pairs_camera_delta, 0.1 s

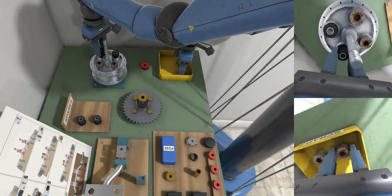R 149 -128 873, -4 56 83, -16 82 -56, 34. L -181 -187 784, -3 56 83, -59 65 -47, 27. Base. Camera 676, 4 -56 -83

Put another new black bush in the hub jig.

R: position x=-2 y=-1 z=+1 | L: position x=+0 y=+0 z=+0 grip=-9 | base forward=+0 left=+0 turn_left=+0.0
